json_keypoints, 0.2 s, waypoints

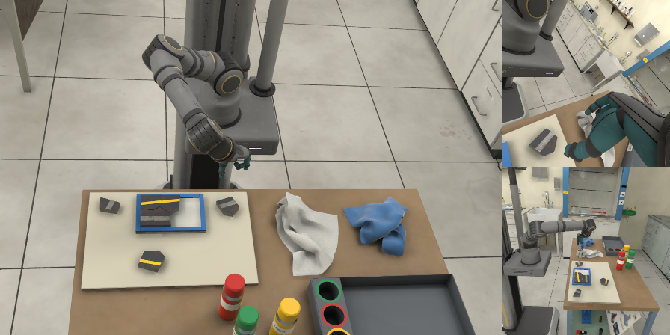R 422 7 174, 0 0 -100, -41 91 0, 39, tips 13 4 104, 13 75 105, 5 36 62. Base. Camera 1385 -203 1302, -65 17 -75, 10 99 13
{"arm": {"points": [421.8, 6.6, 294.1, 433.7, -20.2, 174.1, 409.4, 33.3, 174.1], "thumb": [13.1, 4.1, 104.3], "index": [12.9, 74.7, 105.4], "middle": [5.3, 36.2, 62.3]}, "base": [0.0, 0.0, 0.000]}

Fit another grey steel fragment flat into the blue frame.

{"arm": {"points": [421.6, 6.9, 284.9, 433.4, -20.1, 164.9, 409.2, 33.5, 164.9], "thumb": [13.1, 3.9, 104.3], "index": [12.9, 74.8, 105.4], "middle": [5.3, 36.3, 61.8]}}
